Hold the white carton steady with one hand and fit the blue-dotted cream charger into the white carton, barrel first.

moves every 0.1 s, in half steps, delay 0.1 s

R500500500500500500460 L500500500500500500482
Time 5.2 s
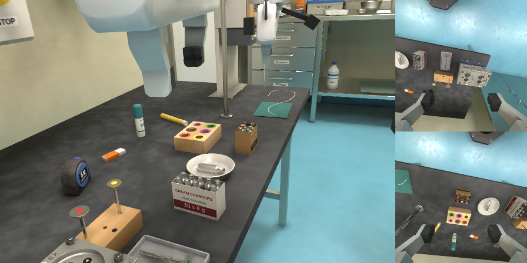C523 R538536434500600500476500403080e637421428 L496515314500600500476500403080e595421261

R490510491499502502460 L497502501500506500500
R477526480501502504460 L494508505500518500500
R464542468502504507500 L489512507500528500500
R454548460503504509500 L489514509500534500500
R449552455503504509500 L489514509500538500500
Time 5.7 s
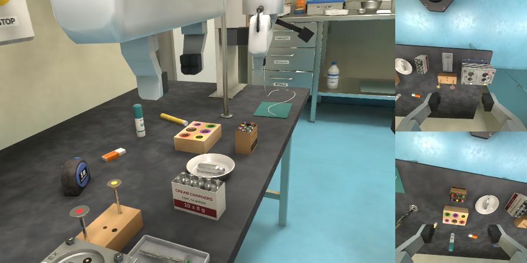C523 R532543429497600501473500404080e631423428 L494517315500600500461500408062e593422262

R449554455503504511500 L487516508500538500500
R451554455503506511473 L487516508502538501500
R451552455503506511500 L489514509502538501500
R449554455503504511500 L489514509500538500500
R449554457503504511500 L489514509500536500500
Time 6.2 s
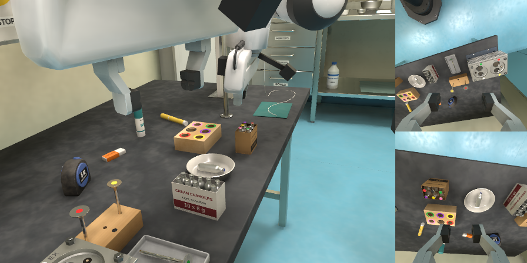C523 R519557417488599505469501405032e613430426 L491521318500600500430500429062e588423264

R453556458503504511500 L487516508500536500500
R454558458503504511500 L487516508500538500500
R460564466503504511500 L489514509500538500500
R470570474505506512500 L489514509500538500500
R483562486503504511500 L489512507499530502500
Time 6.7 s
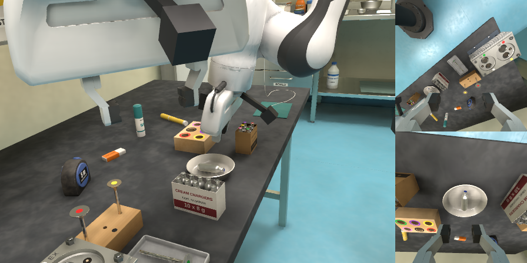C523 R506575406479597509463501407032e595446417 L487525320500600500407500462062e582426267

R492540493502502507500 L492510504500516500500
R497516501 L497502501502506501500
L500500500
R502502501
L500498500500500500500
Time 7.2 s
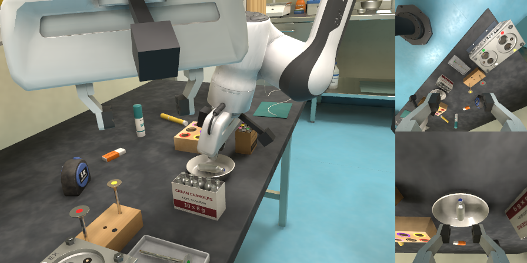C523 R505581405476597510462500407032e592450414 L487527321500600500405500470062e581426267

L500500500
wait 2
R497512501 L497502501500508500500
R497528503 L494506505500518500500
R497542503 L489512507500528500500
R495546503 L489514507500534500500
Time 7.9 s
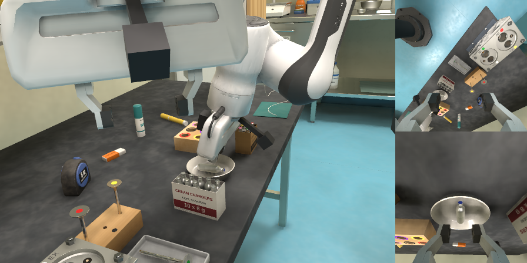C523 R505585406477597510462500407032e589454413 L486528321500600500402500479062e579427268

R496542501 L489514509500538500500
R497528503499500502468 L489516509500538500500
R497512501 L489516509500538500500
L487514508499538502500
L489512507499530502500
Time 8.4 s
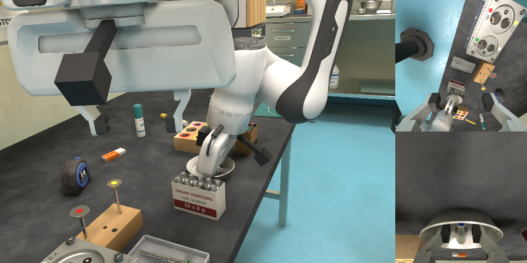C523 R504593406476597510462500407032e586459412 L482532324500600500401500516062e575430269

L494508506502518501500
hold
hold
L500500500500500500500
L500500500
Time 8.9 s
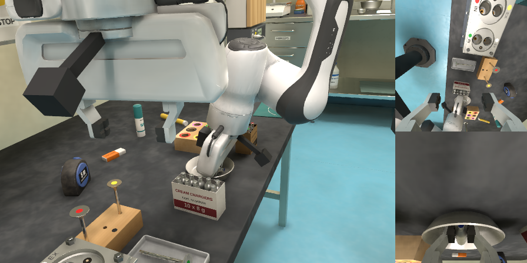C523 R504593406476597510462500407017e586459412 L481533325500600500404500528062e573431269

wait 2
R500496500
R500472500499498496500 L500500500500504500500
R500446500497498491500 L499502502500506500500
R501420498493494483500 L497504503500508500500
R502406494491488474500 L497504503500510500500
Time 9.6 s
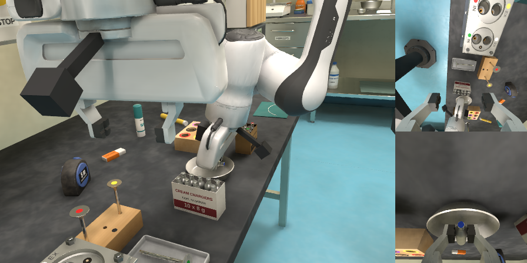C523 R504587406479597509463500407017e588455415 L481533325500600500405500530062e573431269

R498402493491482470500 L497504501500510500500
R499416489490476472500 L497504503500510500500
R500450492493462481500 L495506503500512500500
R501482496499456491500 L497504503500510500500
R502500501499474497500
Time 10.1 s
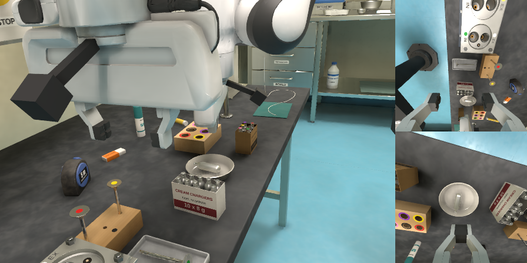C523 R504566404499600500485500401000e596444427 L480535326500600500408500540062e572432270

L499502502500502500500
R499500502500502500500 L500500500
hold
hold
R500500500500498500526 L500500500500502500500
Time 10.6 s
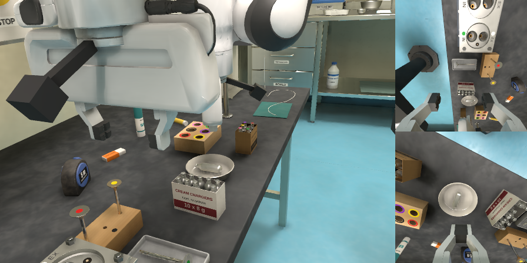C523 R504566404500600500496500400000e596444427 L480535326500600500409500542062e571432270

R500500500500484500500 L497504501500508500500
R500500500500468500500 L494506505500514500500
R500500500500454500500 L494508506500522500500
R501500498500442500500 L492510506500526500500
R500500500500428500500 L491510503500526500500
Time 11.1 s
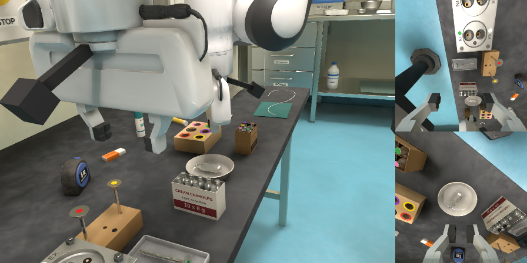C523 R504566404500600500518500402025e595445429 L479536327500600500414500551062e570433270

R499500502500416500500 L490512505500526500500
R499500502500410500500 L492510506500526500500
R500500500500408500500 L494510506500526500500
R500502500500408500500 L492510506500526500500
R500500500498408499500 L492510506500526500500
